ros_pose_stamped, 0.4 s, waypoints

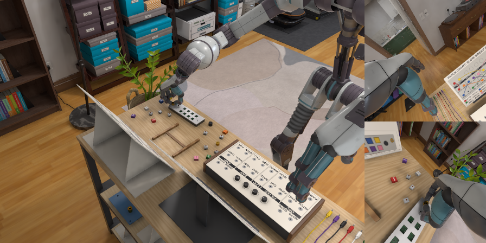R 626 -361 23, -8 18 -98, 46 -87 -20, 3, tips 23 41 133, 27 72 136, 9 56 79. L 771 487 483, 0 0 -100, -100 0 0, 119, tips 22 14 152, 30 -130 154, 6 -130 154. Base. Camera 1186 668 936, -38 -65 -66, -86 52 -1
right_pose: {position: {x: 0.6259, y: -0.3614, z: 0.0232}, orientation: {x: -0.966, y: -0.239, z: 0.019, w: 0.097}}
right_gripper: {position: 0.0028}
right_thumb: {thumb_x: 0.0233, thumb_y: 0.0407, thumb_z: 0.1326}
right_index: {index_x: 0.0271, index_y: 0.0721, index_z: 0.1357}
right_middle: {middle_x: 0.0090, middle_y: 0.0558, middle_z: 0.0788}
left_pose: {position: {x: 0.7708, y: 0.4873, z: 0.4831}, orientation: {x: 0.707, y: -0.707, z: 0.000, w: 0.000}}
left_gripper: {position: 0.1190}
left_thumb: {thumb_x: 0.0215, thumb_y: 0.0135, thumb_z: 0.1519}
left_index: {index_x: 0.0299, index_y: -0.1297, index_z: 0.1536}
left_middle: {middle_x: 0.0058, middle_y: -0.1302, middle_z: 0.1545}
base: {forward: 0.0000, left: 0.0000, turn_left: 0.000}

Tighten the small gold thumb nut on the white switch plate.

right_pose: {position: {x: 0.6264, y: -0.3623, z: 0.0224}, orientation: {x: -0.934, y: -0.343, z: 0.032, w: 0.092}}
right_gripper: {position: 0.0043}
right_thumb: {thumb_x: 0.0234, thumb_y: 0.0397, thumb_z: 0.1326}
right_index: {index_x: 0.0271, index_y: 0.0732, index_z: 0.1358}
right_middle: {middle_x: 0.0090, middle_y: 0.0559, middle_z: 0.0787}
left_pose: {position: {x: 0.7707, y: 0.4874, z: 0.4829}, orientation: {x: 0.707, y: -0.707, z: 0.000, w: 0.000}}
base: {forward: 0.0000, left: 0.0001, turn_left: 0.000}
